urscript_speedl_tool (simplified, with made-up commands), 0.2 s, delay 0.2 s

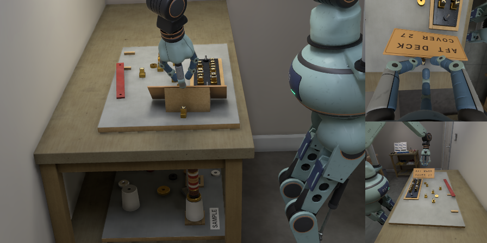R -28 594 1304, 10 94 32, 89 5 -45, 22, tips 0 -19 147, 17 9 147, -17 9 147. Base. Camera 722, -2 49 87, 100 4 0

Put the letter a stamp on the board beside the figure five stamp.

speedl(in_tool([-0.053, 0.007, 0.086, 0.00, 0.01, -0.06]), a=5)
rq_move(216)
set_thumb([0.000, 0.000, 0.000])
set_index([0.000, 0.000, 0.000])
set_middle([0.000, 0.000, 0.000])
set_base([0.000, 0.000, 0.00])
